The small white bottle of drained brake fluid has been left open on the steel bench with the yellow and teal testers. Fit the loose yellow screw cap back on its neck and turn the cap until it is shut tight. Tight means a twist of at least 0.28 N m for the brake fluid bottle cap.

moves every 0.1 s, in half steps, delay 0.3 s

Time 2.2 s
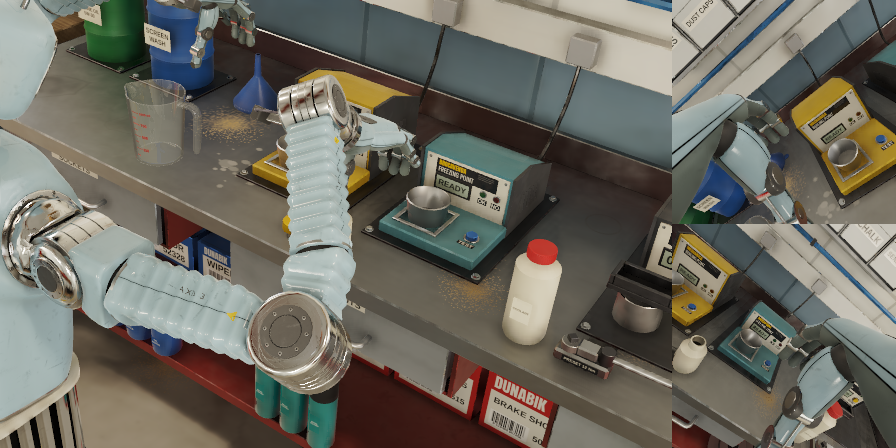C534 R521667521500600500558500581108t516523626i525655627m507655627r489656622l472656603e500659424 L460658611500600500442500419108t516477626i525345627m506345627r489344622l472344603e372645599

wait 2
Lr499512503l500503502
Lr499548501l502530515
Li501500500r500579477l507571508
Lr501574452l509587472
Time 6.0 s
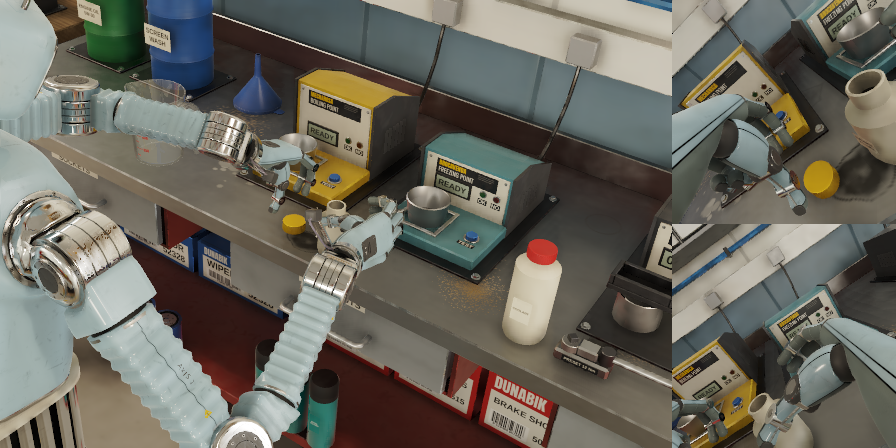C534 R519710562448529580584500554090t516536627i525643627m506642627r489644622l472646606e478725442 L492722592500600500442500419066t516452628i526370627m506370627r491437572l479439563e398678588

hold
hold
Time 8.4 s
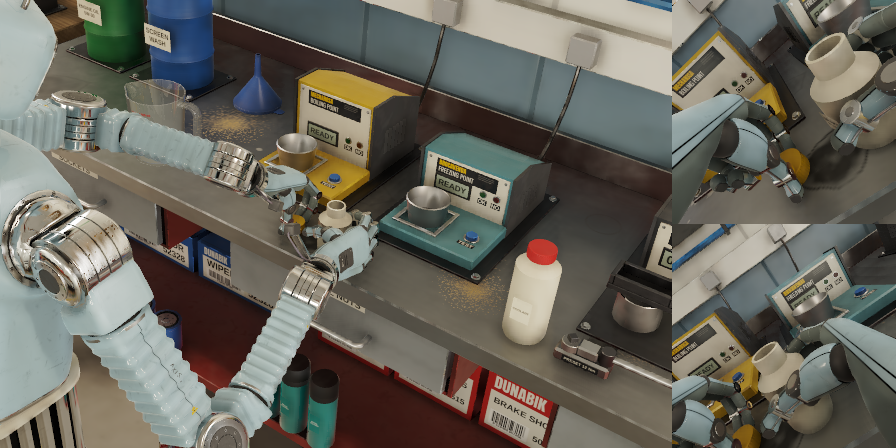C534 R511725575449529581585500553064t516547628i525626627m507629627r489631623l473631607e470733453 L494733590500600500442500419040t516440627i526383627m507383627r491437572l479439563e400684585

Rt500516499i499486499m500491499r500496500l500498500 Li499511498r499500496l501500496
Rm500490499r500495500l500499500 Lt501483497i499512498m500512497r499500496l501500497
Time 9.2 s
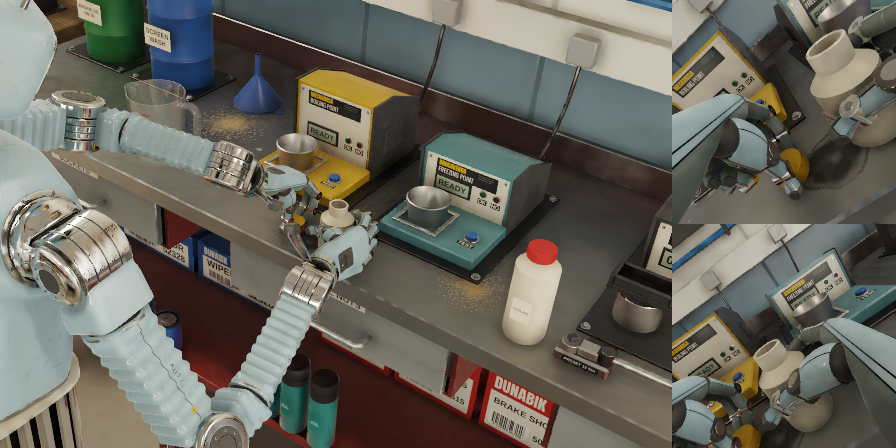C534 R511725575449529581585500553055t517557629i525627628m507629628r489631622l472626606e470733453 L494733590500600500442500419037t516437627i526384627m507384627r491438563l479439555e400684585

L508416492500478500500
R500504500 L517404485500474500500i498512498r500498498l501499498e553444473
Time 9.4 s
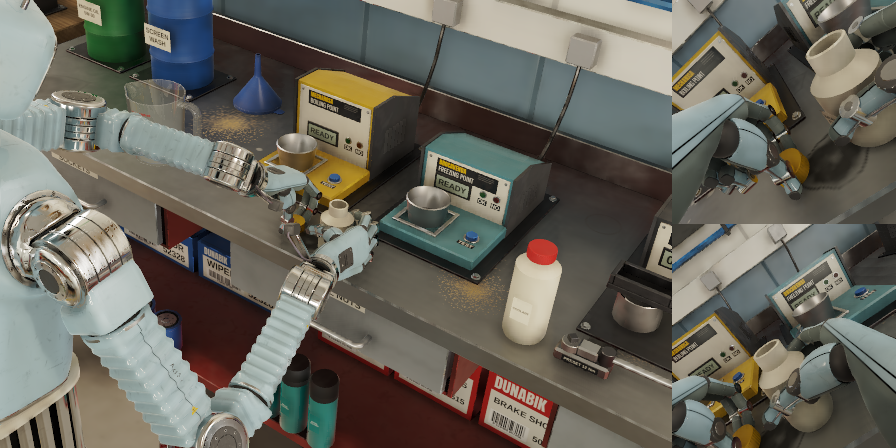C534 R511725575449529581585500553055t517556629i525627628m507629628r489631622l472626606e470733453 L494733590500600500442500419036t516437627i526384627m507384627r491439562l479439554e400684585

L529406476500472502500e568438456
R500506500 L542418466500472502500e577442436
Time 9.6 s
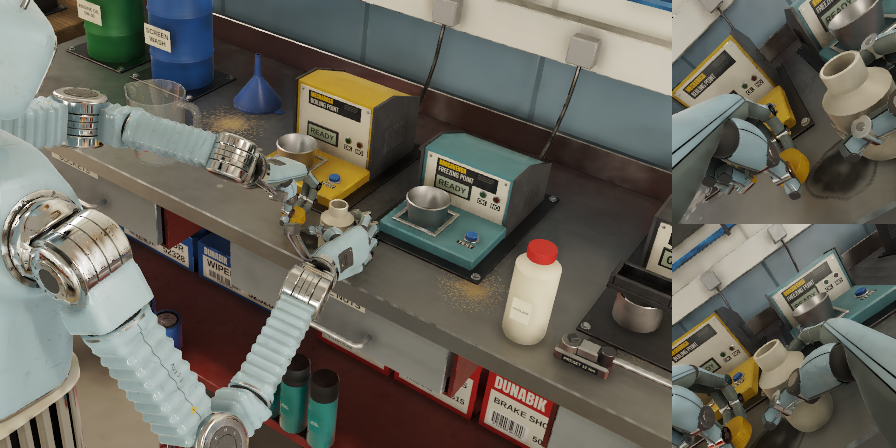C534 R511725575449529581585500553055t517556629i525627628m507629628r489631622l472626606e470733453 L494726590500600500447500415036t516437627i526384627m507384627r491438560l478438552e403681584

L559452451500472500500r499498499
L571486442500474500500e588462383
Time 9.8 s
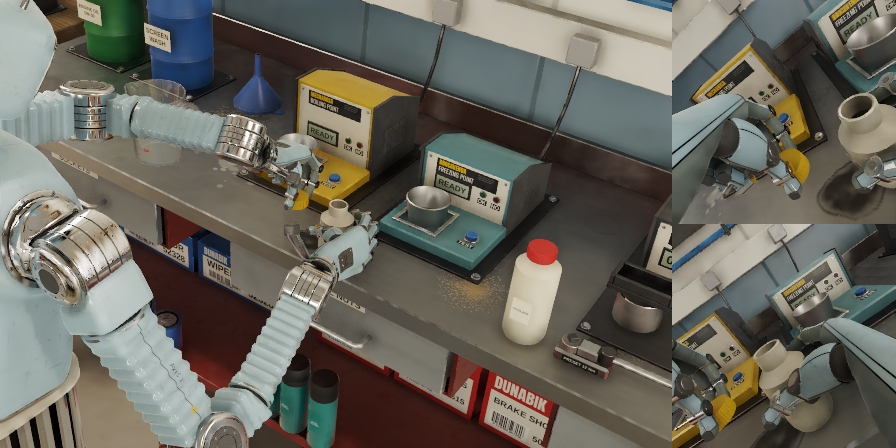C534 R511725575449529581585499553055t517556629i525627628m507629628r489631622l472626606e469733453 L497713588500600500459500409036t516437627i526384627m507384627r491437559l478437551e412672579

L561506449502480502500e570466384
L544506464502486500500e547474403
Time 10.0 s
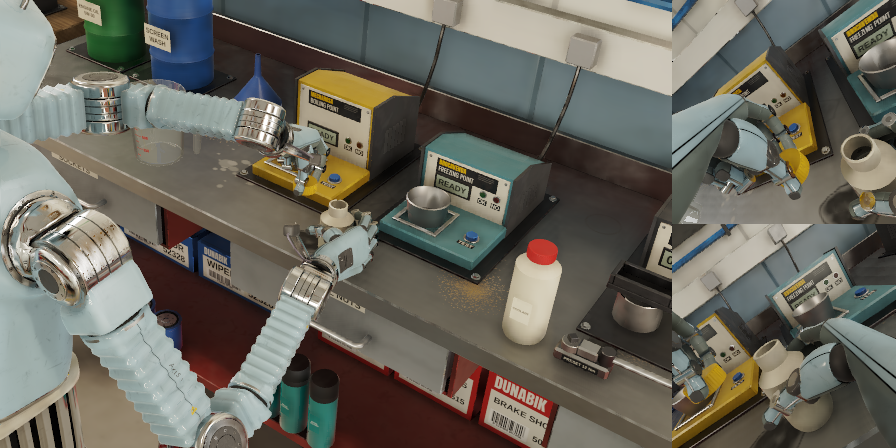C534 R511725575449529581585499553055t517556629i525627628m507629628r489631622l472626606e469733453 L501706585500600499466499406036t516437627i526384627m507384627r491437558l479437551e416669575

L521504483502492498500e523486445
R500504500 L508502498
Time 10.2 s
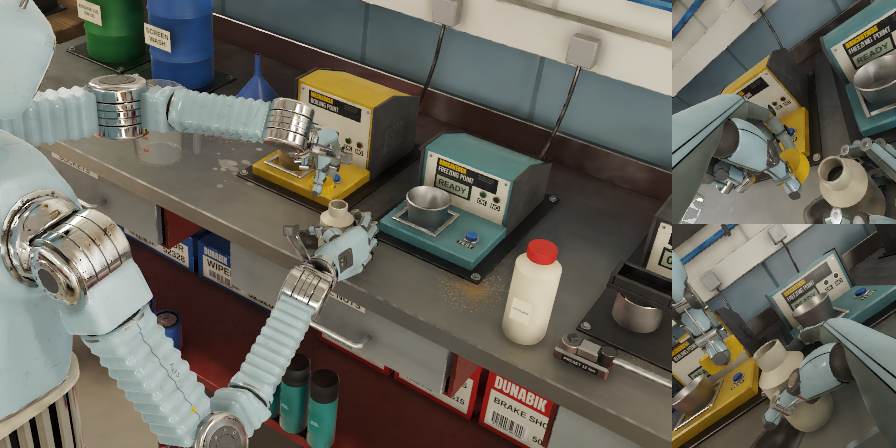C534 R511725575449529581585499553055t517556629i525627628m507629627r489631622l472626606e469733453 L508705578499600498476498403036t516437627i526384627m507384627r490436558l479437551e426664562

hold
hold
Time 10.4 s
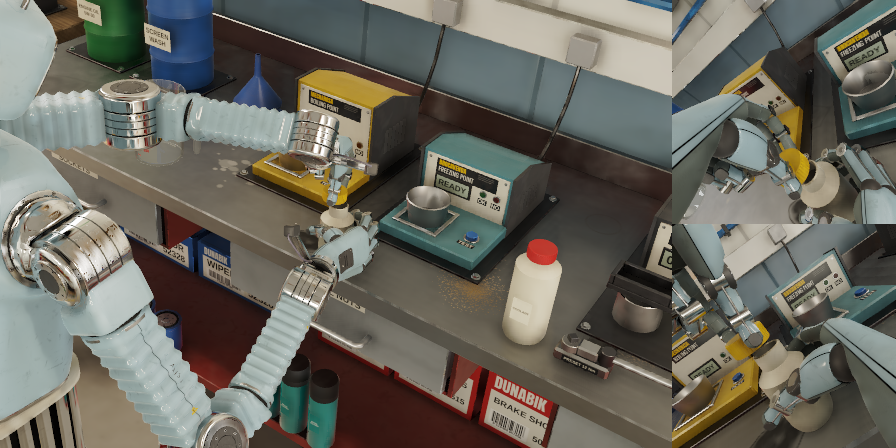C534 R511725575449529581585499553055t517556629i525627628m507629628r489631622l472626606e469733453 L513705574498600499482499402036t516437627i526384627m507384627r490435558l479437551e432661550

hold
L500504502
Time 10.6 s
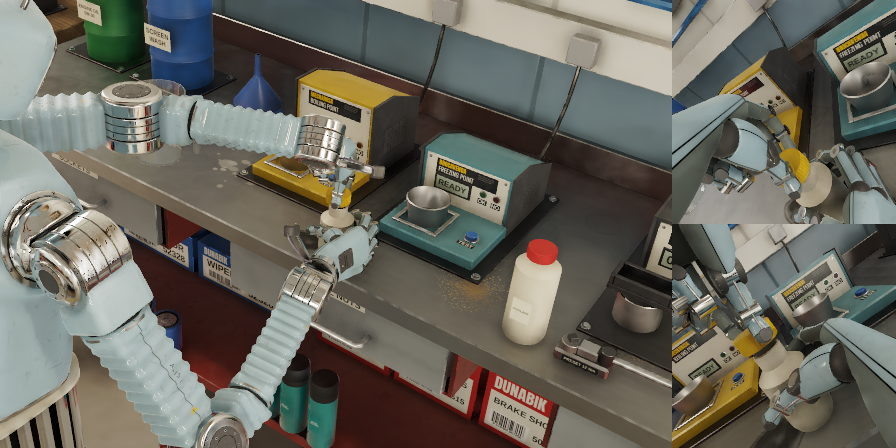C534 R511725575449529581585499553055t517556629i525627628m507629628r489631622l472626606e470733453 L514706573499600499484499401036t516437627i526384627m507384627r490435558l479437551e433661548

L502508504
L502510504
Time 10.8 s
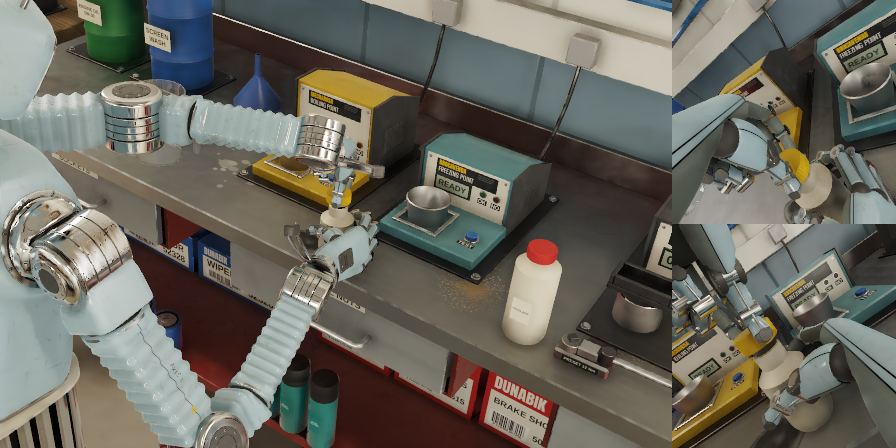C534 R511725575449529581585499553055t517556629i525627627m507629628r489631622l472626606e470733453 L514706573499600500483499401036t516437627i526384627m507384627r490435558l479437551e433661548

L502510502e500496498
L500510500e500492500
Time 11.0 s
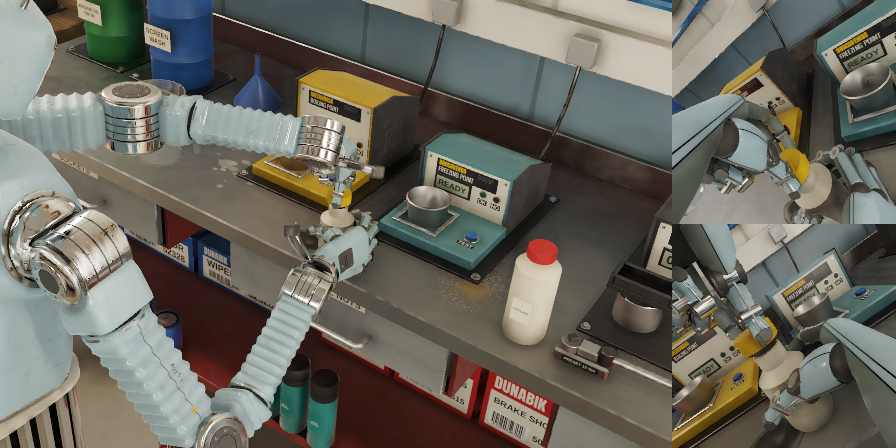C534 R511725575449529581585499553055t517556629i525627627m507629628r489631622l472626606e470733453 L514706574499600500483500401036t516437627i526384627m507384627r490435558l479437551e433661548

L498508500e500496502
L500510500e500498500
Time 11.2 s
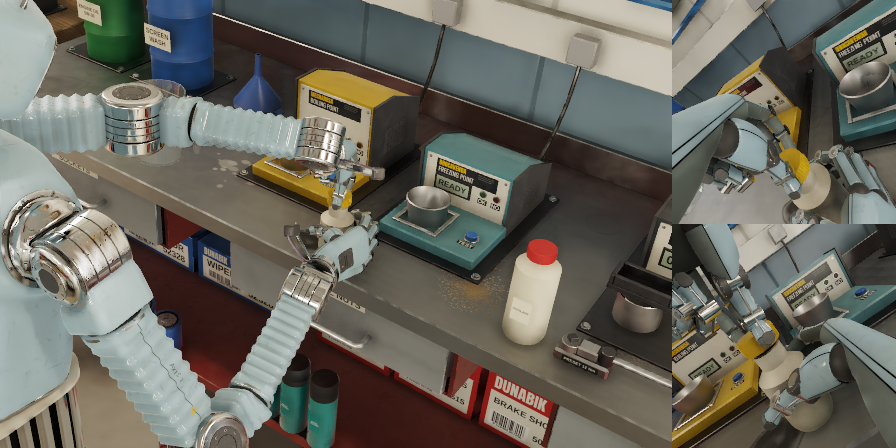C534 R511725575449529581585499553055t517556629i525627627m507629628r489631622l472626606e470733452 L515707574499600499483499401036t516437627i526384627m507384627r490435558l479437551e433661547

L500512502
R500500500500500500500 L500500500
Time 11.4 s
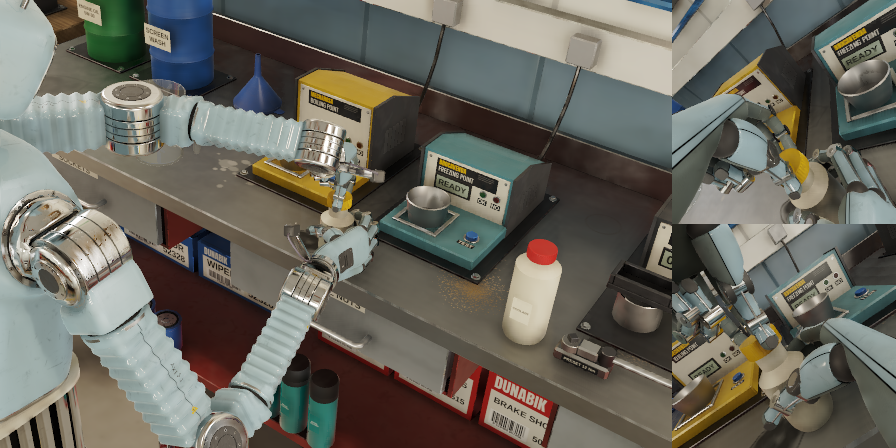C534 R511725575449529581585499553055t517556629i525627628m507629627r489631622l472626606e470733452 L515708574499600500483500401036t516437627i526384627m507384627r490435558l479437551e433660547

L500498502
hold
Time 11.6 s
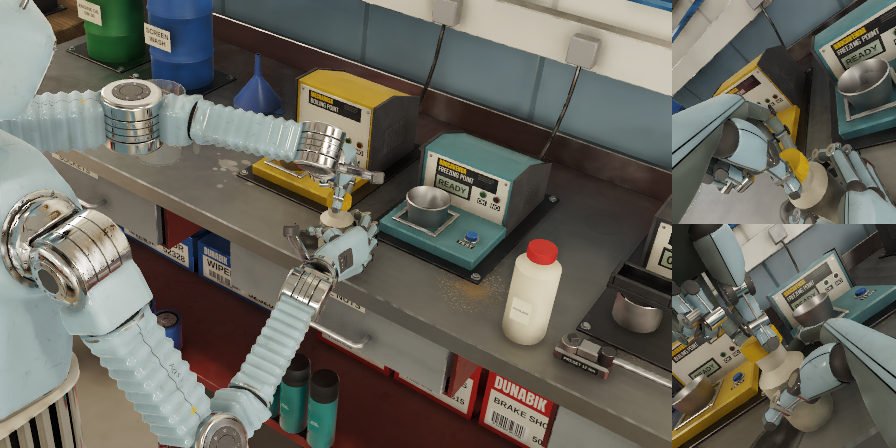C534 R511725575449529581585499553055t516556629i525627627m507629627r489631622l472626606e469733452 L515708574500600500483500401036t515437627i526384627m507384627r490435558l479437551e433660547

Lt503484498m499513498l500501500
hold
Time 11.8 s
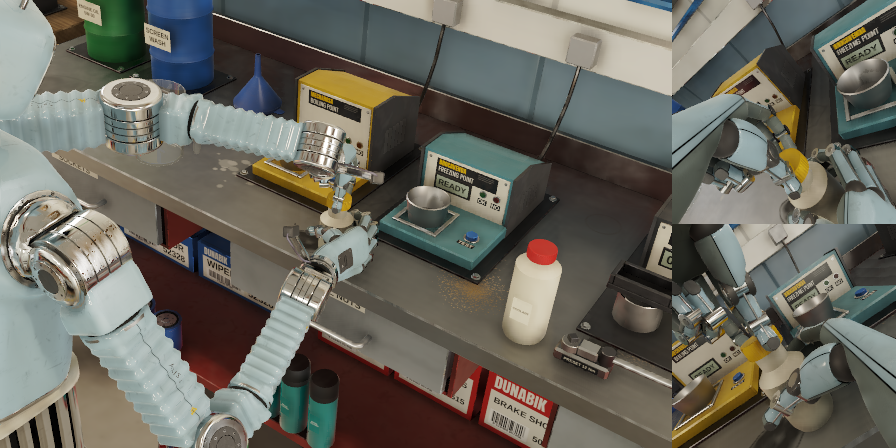C534 R511725575449529581585498553055t516556629i525627627m507629628r489631622l472626606e469733452 L515708574499600499483499401036t515437627i526384627m507384627r490435558l479437551e433660547

hold
L498500500
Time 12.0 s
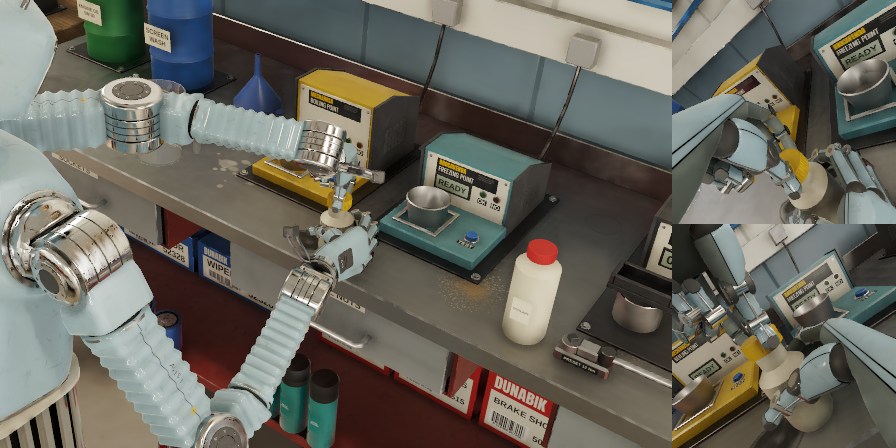C534 R511725575449529581585498553055t516556629i525627627m507629628r489631622l472626606e469733452 L515708574499600499483499401036t515437627i526384627m507384627r490435558l479437551e433660547

L498498498
L498496498
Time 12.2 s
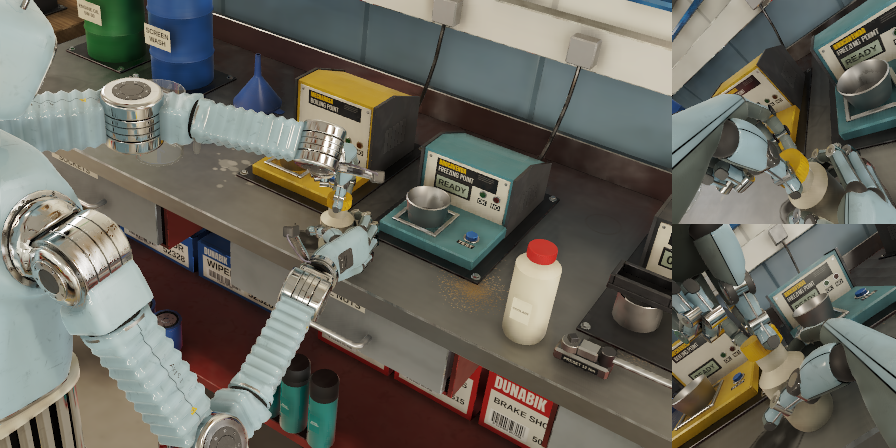C534 R511725575449529581585499553055t516556629i525627627m507629628r489631622l472626606e469733452 L515708574499600499483499401036t517437627i526384627m506384627r490435557l478438551e433660547

L498500498
L500506498e500494498
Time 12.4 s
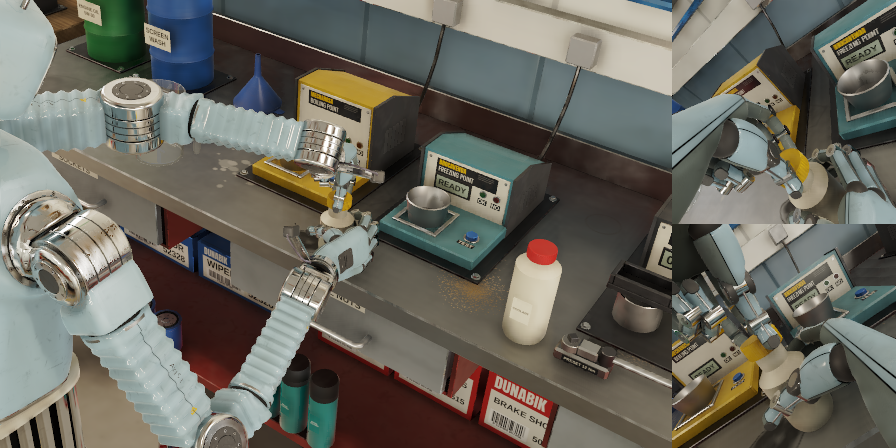C534 R511725575449529581585499553055t516556629i525627627m507629628r489631622l472626606e469733452 L515708574499600500483499401036t517437627i526384627m506384627r490435557l478438551e433660548

L500508500e500494498
Rt499514498l501498500 L500506500e500496498
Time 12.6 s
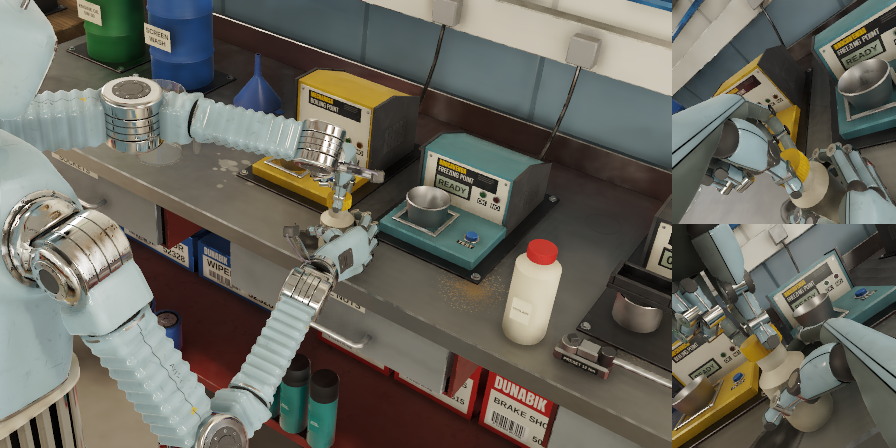C534 R511725575449529581585499553055t516556629i525627627m507629628r489631622l472626606e469733452 L514708574499600500483499401036t517436627i526384627m506384628r490435557l478438551e433659548

L498508500e500498500
L498508500t500484497e500498500
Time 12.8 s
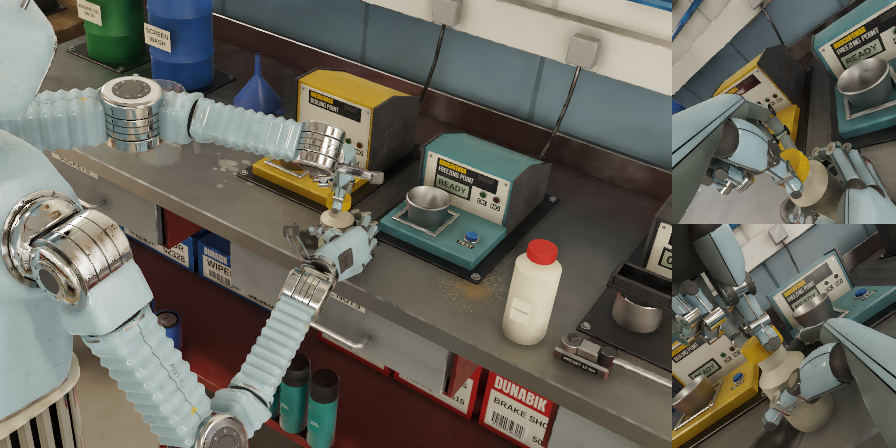C534 R511725575449529581585499553055t516556629i525627627m507629628r489631622l472626606e469733452 L515709574499600500483500401036t517437627i526384627m506384628r490435557l478438551e433659548

L500508500e500498498
L500508500e500498498
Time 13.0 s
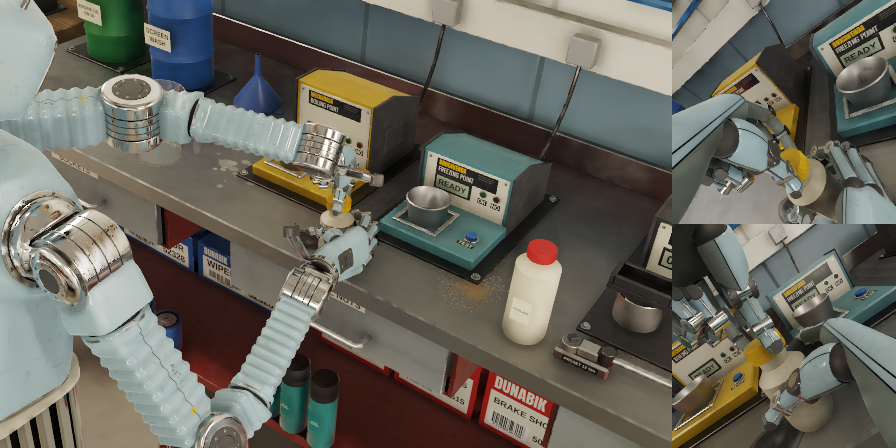C534 R511725575449529581585499553055t516556628i525627627m507629628r489631622l472626606e469733452 L515709574499600500483500401036t517437627i526384627m506384628r490435557l478438551e433659548

L500508500e500498498
L500510500
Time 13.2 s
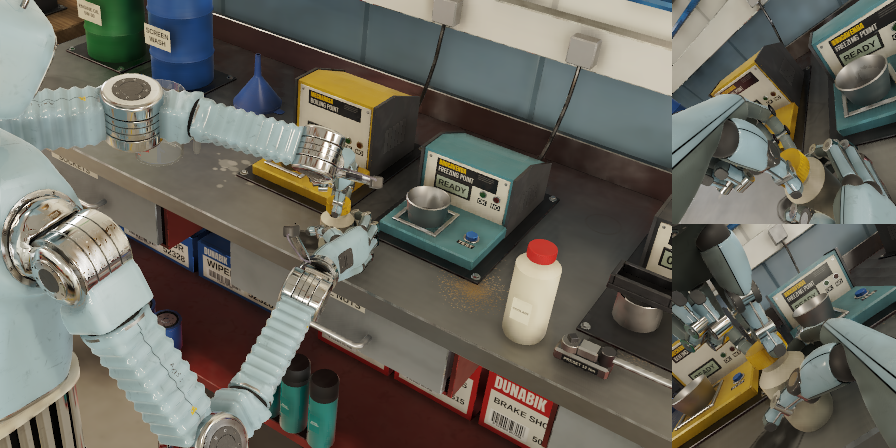C534 R511725575449529581585499553055t516556628i525627627m507629628r489631622l473626606e469733452 L514710574499600500483500401036t517437627i526384627m506384628r490435557l478438551e433658548

R500500500500500500500 L500500500
hold
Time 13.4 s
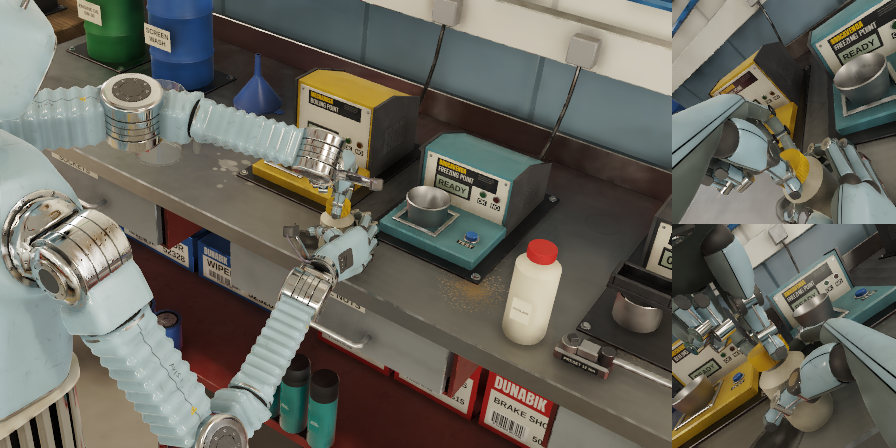C534 R511725575449529581585499553055t516556628i525627627m507629628r489631622l473626606e469733452 L514711574499600500483500401036t516437627i526384627m506384628r490435557l478438551e433658547

hold
hold
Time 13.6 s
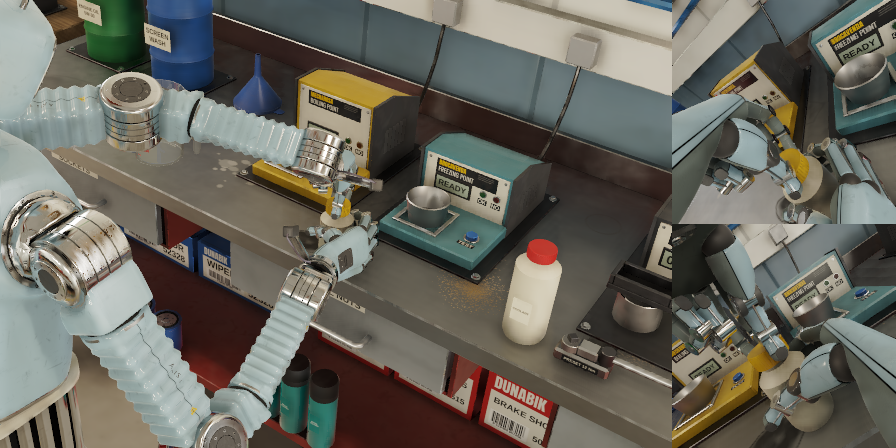C534 R511725575449529581585498553055t515556628i525627627m507629628r489631622l473626606e469733452 L514711574500600500483500401036t516437627i526384627m506384627r490435557l478438551e433658547

hold
hold
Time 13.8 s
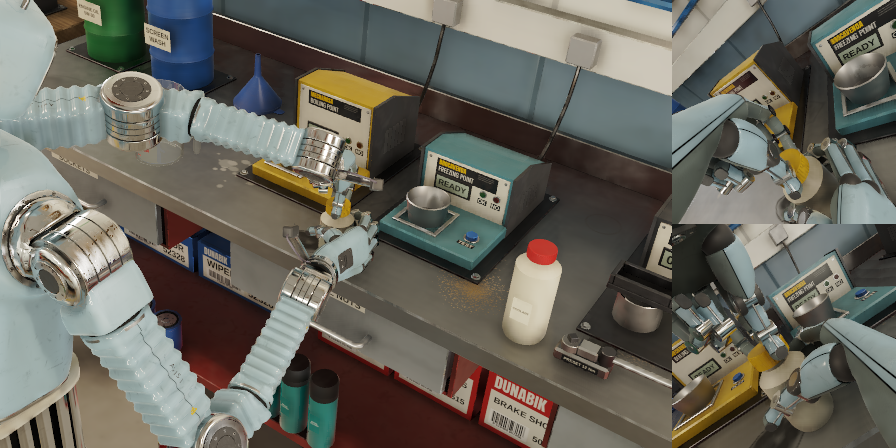C534 R511725575449529581585498553055t515556628i525627627m507629628r489631622l473626606e469733452 L514711574499600500483500401036t516437627i526384627m506384628r490435557l478438551e433658547

L500500502500522500500
L500500502500546500500
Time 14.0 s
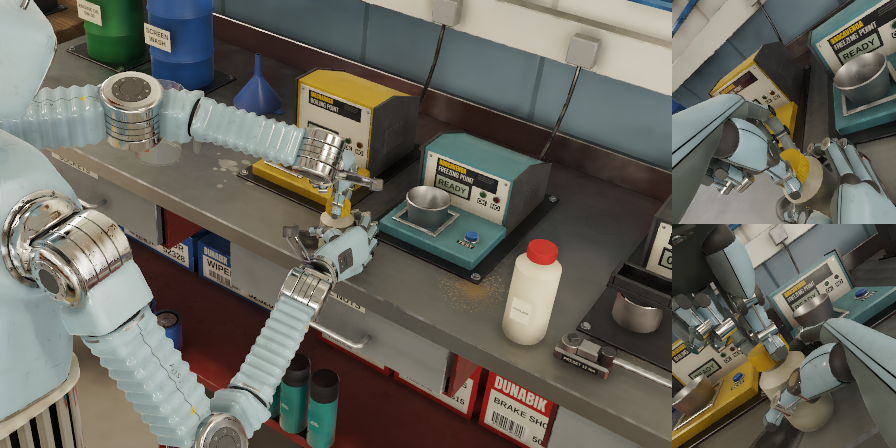C534 R511725575449529581585498553055t515556628i525627627m507629628r489631622l473626606e469733452 L514711574499600500483500401036t516437627i526384627m506384628r490435557l478438551e433658547

Rt501514499r501495501l499498501 L496500504498566498500e440472613
L496500502498578498500
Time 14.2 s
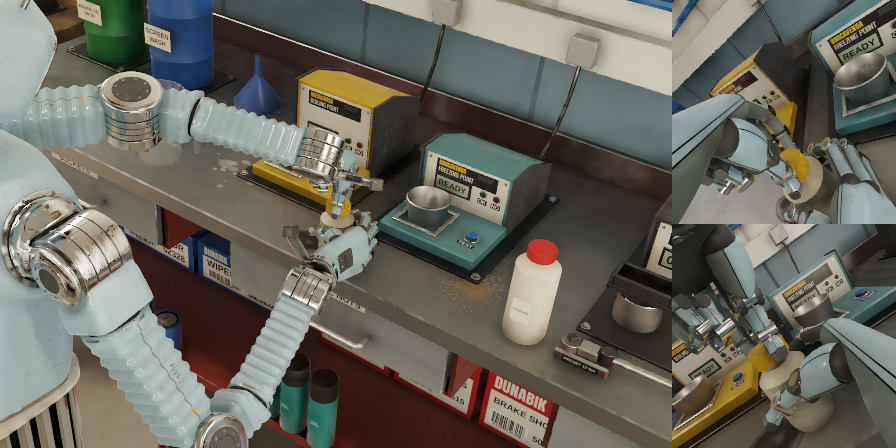C534 R511725575449529581585498553055t515556628i525627627m507629628r489631622l473626606e469733452 L514711574499600500483500401036t516437627i526384627m506384628r490435557l478438551e433658547

L496500500498582500500
L498500500498584500500
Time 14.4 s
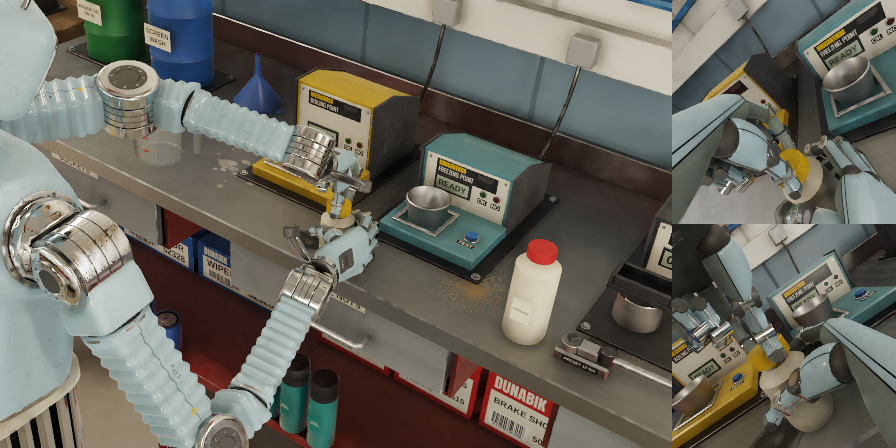C534 R512725575450529581585498553055t516556628i525627627m507629627r489631622l473626606e469733452 L515711574499600500461500408036t516437627i526385627m506384628r490435557l478438551e425654564

L498500500498584500500e429502568
L496502500498582500500
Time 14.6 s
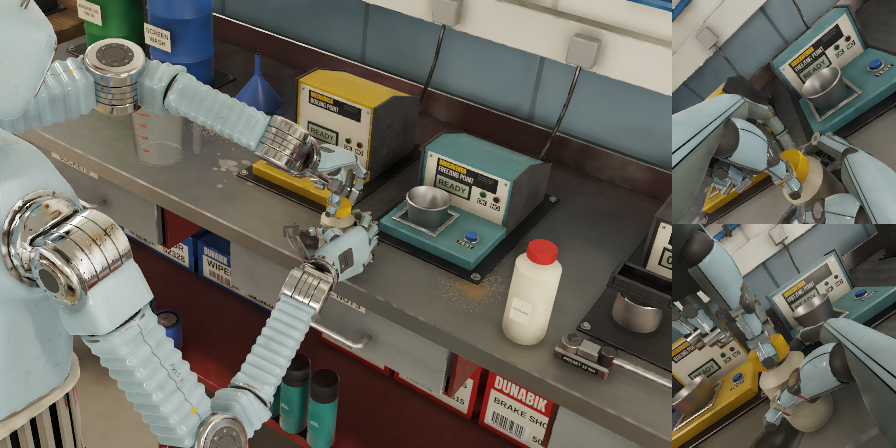C534 R511725575449529581585498553055t516556628i525627627m507629628r489631623l472626606e469733452 L514711574499600500435500424036t516437627i526385627m506384628r490435557l478438551e417653575

L498500500498574498500
L498500500498562498500
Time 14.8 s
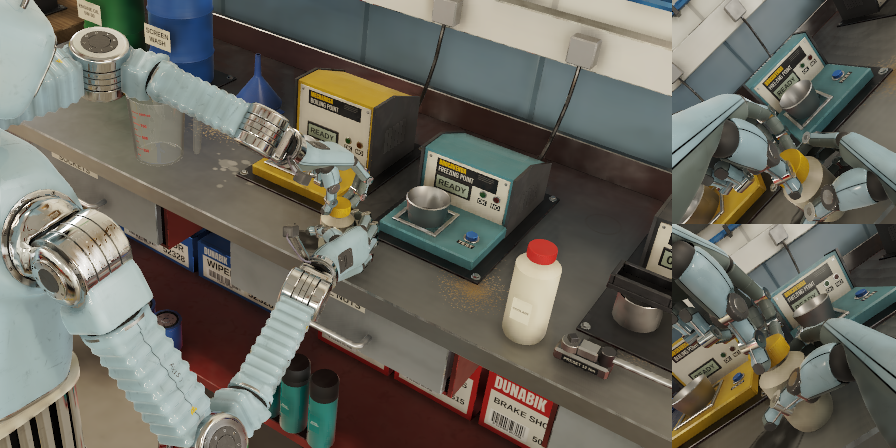C534 R511725575449529581585498553055t516556628i525627627m507629628r489631623l472626606e469733452 L514711574499600500418499442036t516437627i526385627m506384628r490435557l478438551e413653579

L498500502498558498500
L500500502498558498500
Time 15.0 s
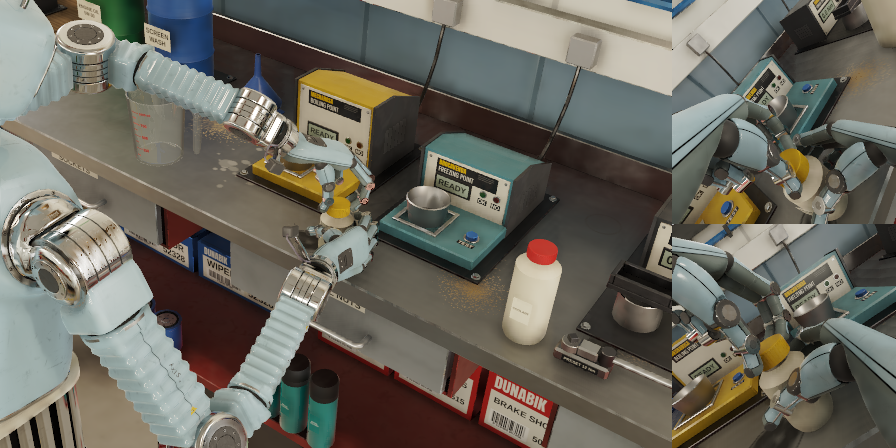C534 R511725575450530581585498553055t516556628i525627627m507629628r489631623l472626606e469733452 L514711574498600500405498470036t516437627i526384627m506384628r490435557l478438551e407653584

L500498502500556498500
L500498500500548500500
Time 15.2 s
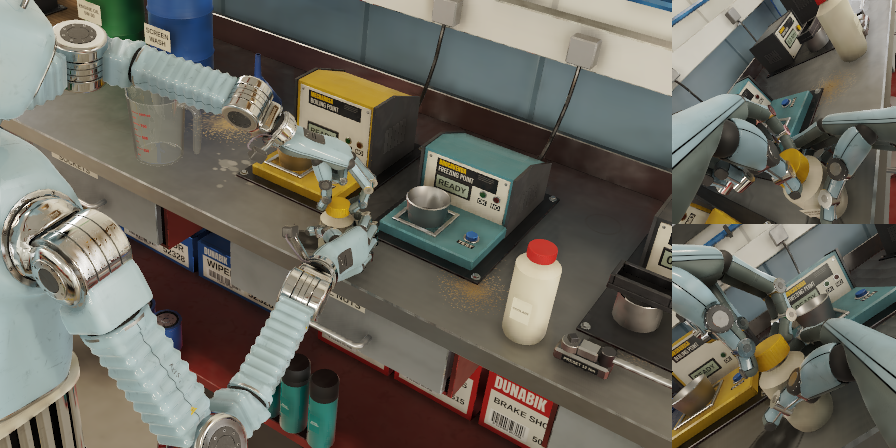C534 R511725575450529581585498553055t516556628i525626627m507629628r489631623l472626606e469733452 L514711574499600500400499500036t516437627i526384627m506384628r490435557l478438551e403657587

L500500500498538500500t500489499i499509499m501509498
L498500500500522498500t500497500i500503500m500503500
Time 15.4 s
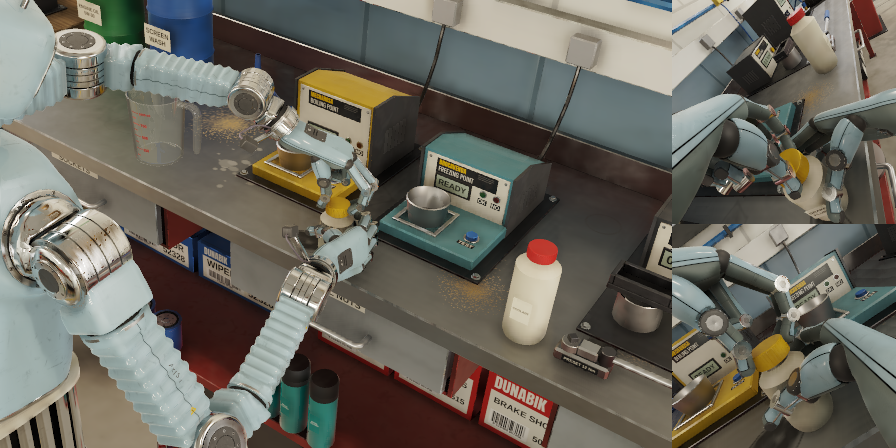C534 R511725575450529581585498553055t516556628i525627627m507629628r489631623l472626606e469733452 L514711574499600500401499516036t516437627i526384627m506384628r490435557l478438551e403660587

Lt500501500i500499500m500499500
L498498500500500500500t500503500i500497500m499497500
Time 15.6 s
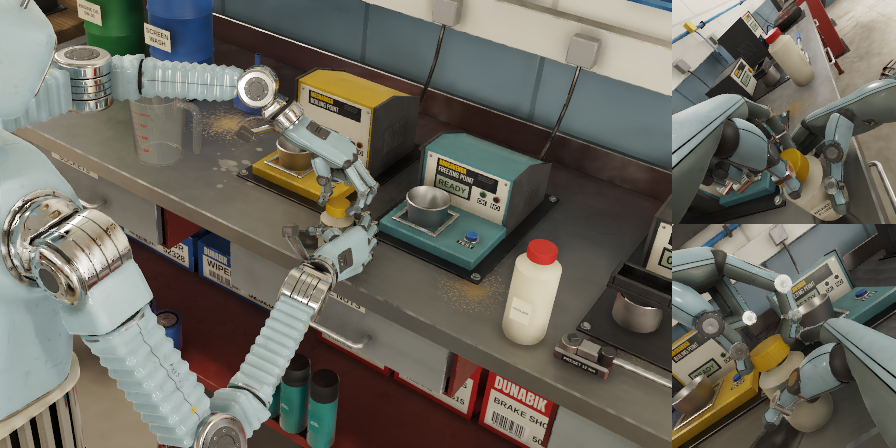C534 R511725575450530581585498553055t516556628i525627627m507629628r489630623l472625607e469733452 L514711574499600500407499538036t516437627i526384627m506384628r490435557l478438551e408666583

Rr500496500l501498500 Lt500505501i500495500m500495500r500500501l500500501
Lt500508501i499492500m500493500r500500502l500500503
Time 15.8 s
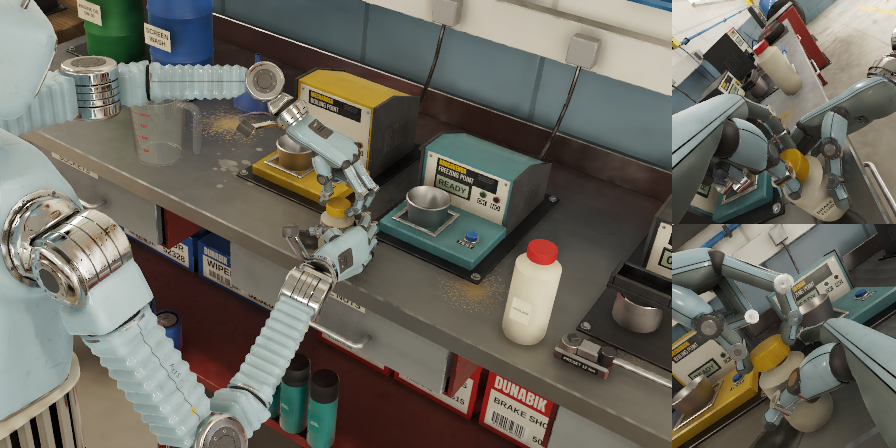C534 R511725575450529581585498553055t516556628i525626627m507629628r489630623l472625607e469733452 L514711574500600500410500543037t516438627i526384628m507384628r490435557l478438551e408667583

Lm501494499r500502508l502501507
L500500500t500503500i500498500m501497499r500501505l503503506
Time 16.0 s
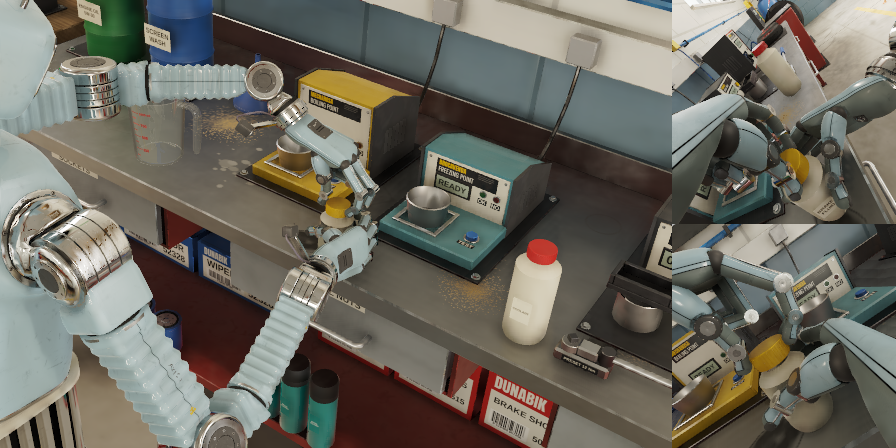C534 R511725575450529581585498553055t516556628i525627627m507629628r489630623l472625607e469733452 L514711574500600500410500544042t516439627i526381628m506381628r490435558l478438551e408667583

L500500500500494500500r500501509l502501506
L500500500500474500500m500501500l501500505
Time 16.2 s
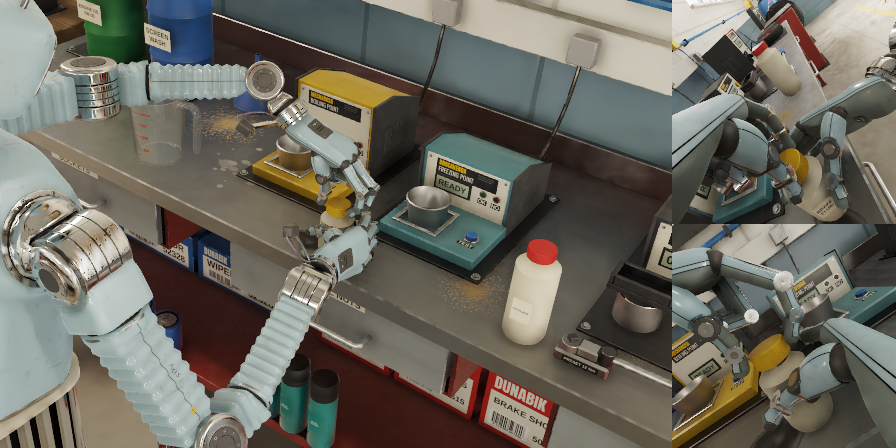C534 R511725575450529581585498553055t516556628i525627627m507629628r489630623l473625606e469733452 L514711574500600499410500544048t516443628i526378628m506378628r490435558l477438552e408667583

L498500502502454500500r500500506e466456530
L496500500500446500500
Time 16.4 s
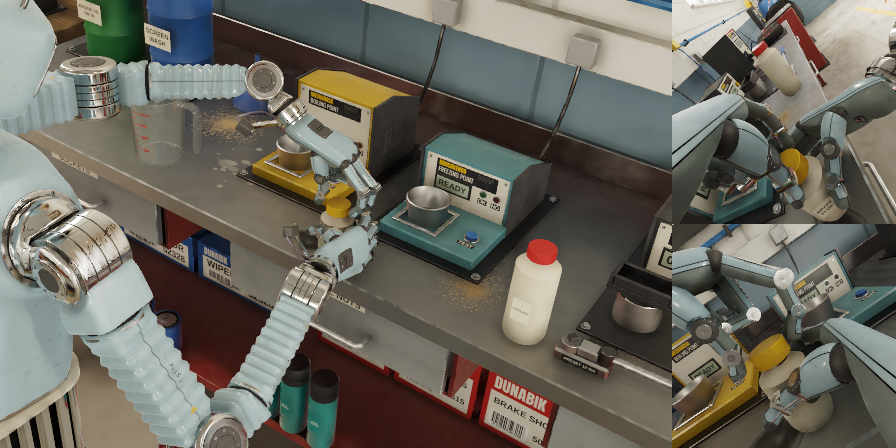C534 R511725575449529581585498553055t517556628i525627627m507629628r489630623l473625606e469733452 L514711574500600500410500543055t516446628i525375628m507375627r490437564l479439557e408666583

L498500496498446500500r500500502l501500501e488444507
L500500494498446500500e500474498
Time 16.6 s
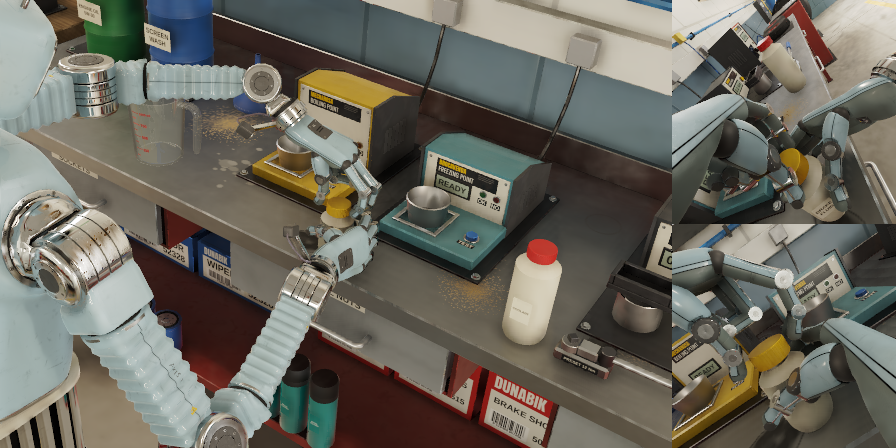C534 R511725575449529581585498553055t517556628i525627627m507629628r489630623l473625606e469733452 L514711574499600500406500535054t516446628i526376628m507375627r490437568l479440560e406665585

L500500496500436502500e512514491
L502500500500422502500
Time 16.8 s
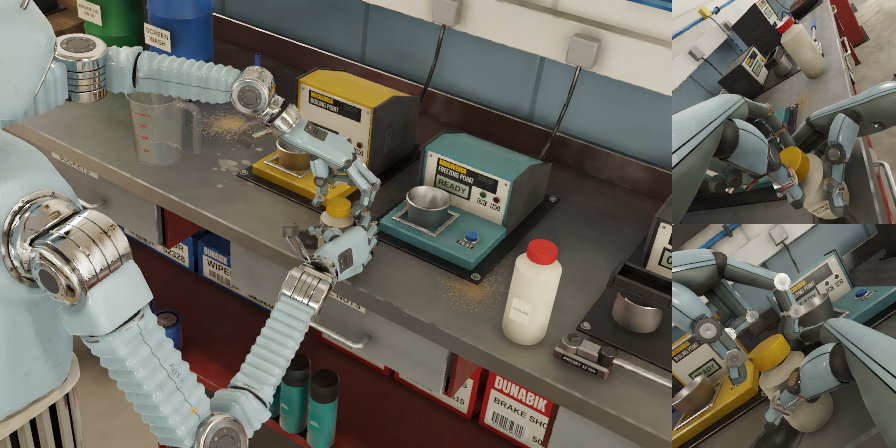C534 R511725575449529581585498553055t517556628i525627627m507629628r489630623l473625606e469733452 L514711574499600500400499510054t516446628i526376628m507376627r491437571l479439562e403655587

L504498502500412500500
L504496498502408498500
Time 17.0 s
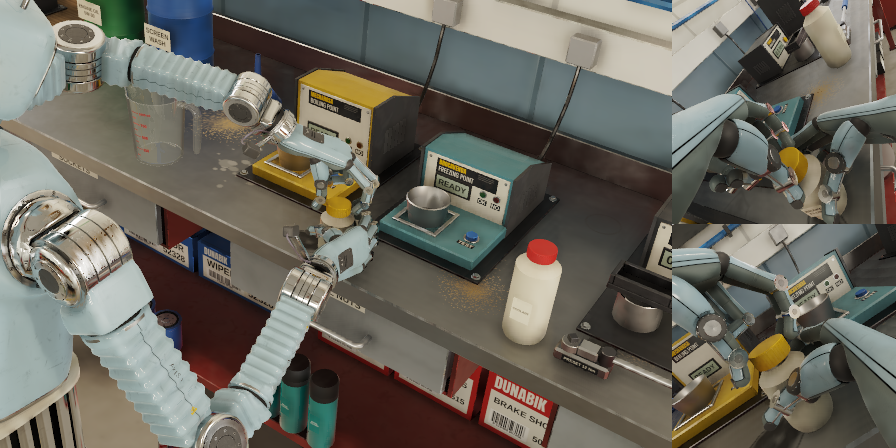C534 R511725575449529581585498553055t517556628i525627627m507629628r489630623l473625606e469733452 L513712574499600500400499494054t516446628i526376628m507376627r491437571l479440563e403655587

R500500500 L502498498502406500500
L502500500502406502500i500501500m500501500
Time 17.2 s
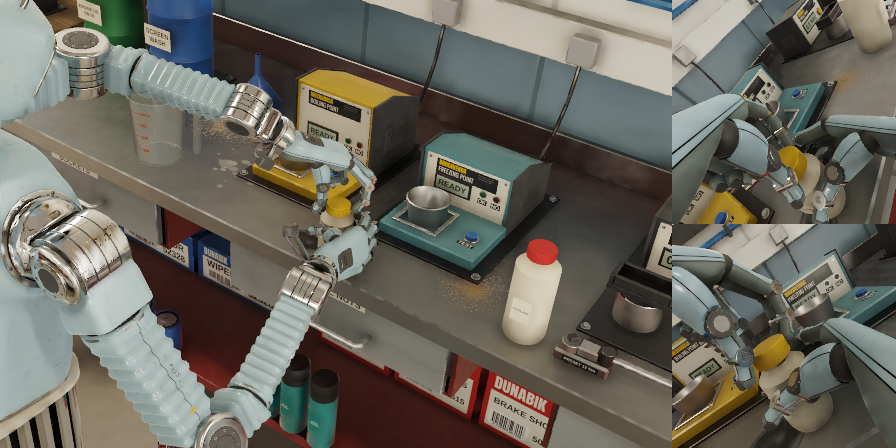C534 R511725575449529581585498553055t517556628i525627627m507629628r489630623l473625606e469733452 L514712574499600499409498458054t516446628i526376628m507376627r491437571l479440563e410657582

L500502498502416502500t501496500i500505500m500505500e580496378
L498502496500432502500
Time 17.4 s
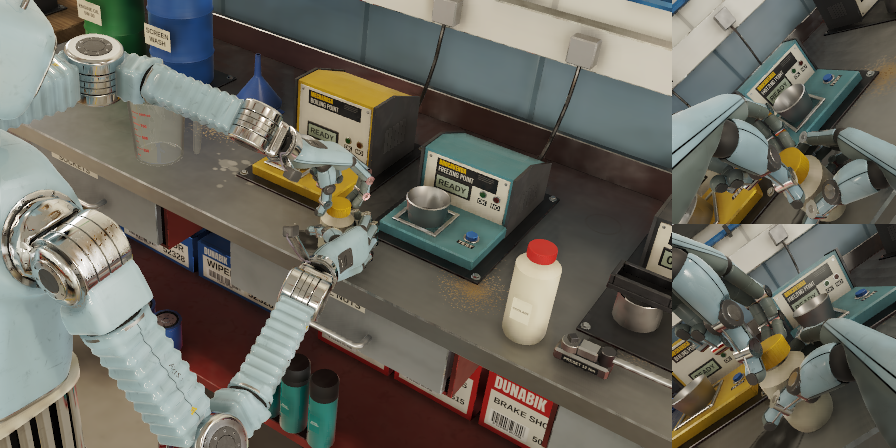C534 R511725575449529581585498553055t517556628i525627627m507629628r489630623l473625606e469733452 L514711574500600499429499429054t516446628i526376628m507376627r491437571l479440563e419658573

L498500498500456502500t500496500i500505500m500505500
L496504498500482502500t500496500i500505500m500505500
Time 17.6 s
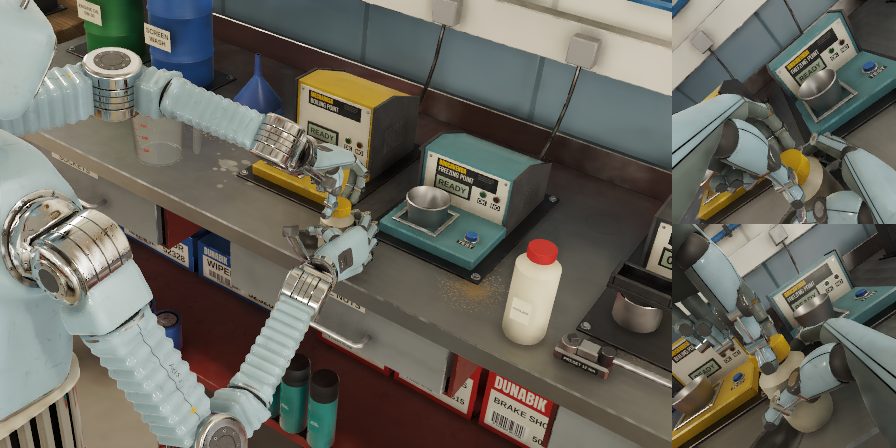C534 R511725575450529581585498553055t517556628i525627627m507629628r489630623l473625606e469733452 L515711574500600499451499413053t516446628i526376628m507376627r491437571l479440563e424658567

L496502500500510502500t500497499i500505500m500505500
L496500500500534500500t500497499i499500500m500500499
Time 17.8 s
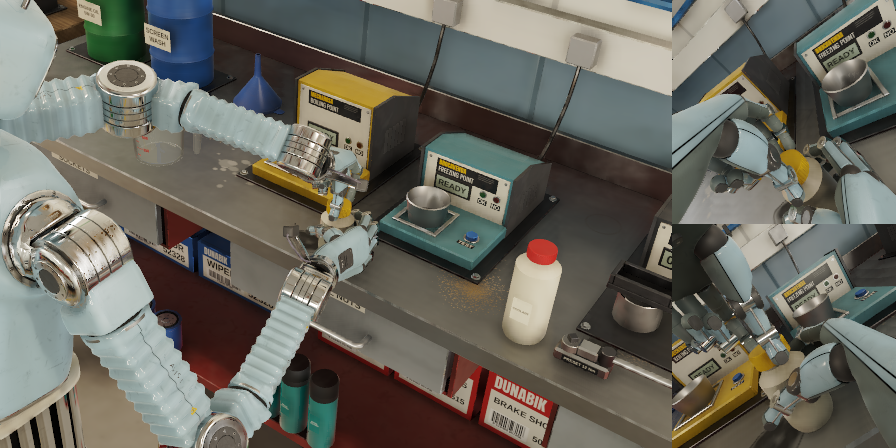C534 R511725575449529581585498553055t517556628i525627627m507629628r489630623l473625606e469733452 L515711573500600499479499402046t516443628i526380628m507380627r491437571l479440563e432658549

L498500500500556500500t500499500i499502500m500502500
L496502500498572500500t500493500i499507499m500506499r500500497l501500497
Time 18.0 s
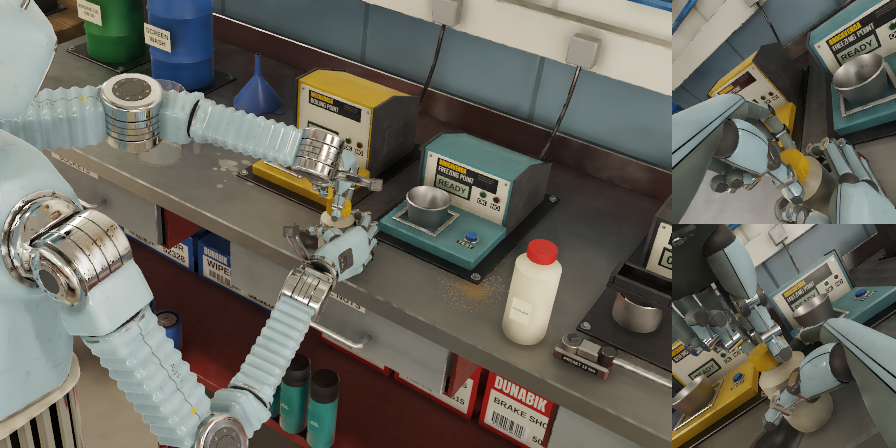C534 R511725575449529581585498553055t517556628i525627627m507629628r489630623l473625606e469733452 L515711573500600500481500402042t516441628i526383628m507382627r491437571l479440563e432658551

L496500500498582500500t500486499i499512498m500511498r500500496l501500496e425486604
L496500500498584500500t500485498i499512498
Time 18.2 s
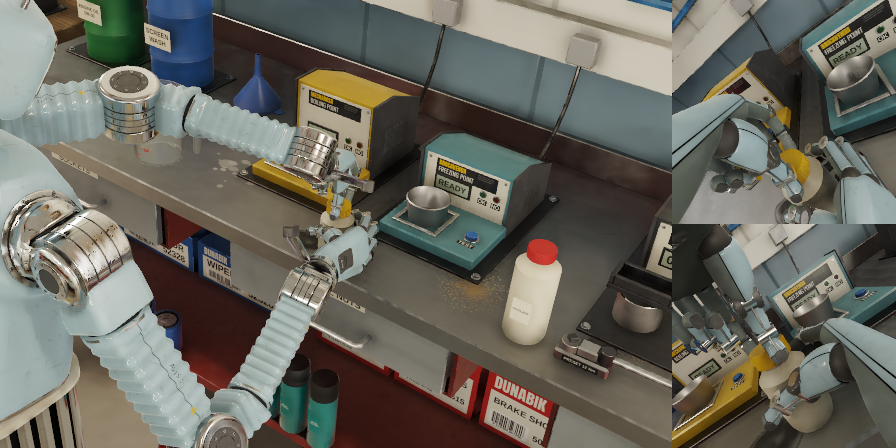C534 R511725575449529581585498553055t517556628i525627627m507629628r489630623l473625606e469733452 L515711573500600500471500404041t516440627i526383628m507383627r491437571l479440563e430658556

L496500498498584500500t500484497i499513498m500512497r500500496l501500496
L498500500498584500500r500500496
